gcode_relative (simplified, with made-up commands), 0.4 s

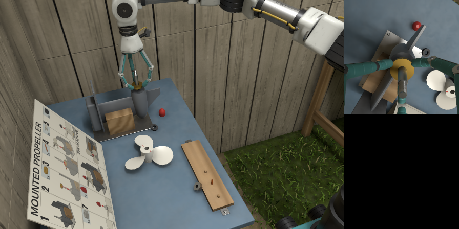R 591 -578 946, 0 0 -100, 0 100 0, 36, tips 0 -23 199, 21 13 199, -21 12 199. Base. Camera 729 330 1583, -21 -72 -66, -95 32 -5

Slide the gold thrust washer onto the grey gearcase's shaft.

G91 G1 X-0.1 Y0.0 Z-7.7 A0.0 B0.0 C0.0 S36.9
M100 (thumb) 0.0 -14.9 3.3
M100 (index) 19.9 12.3 6.6
M100 (middle) -19.1 12.2 6.8
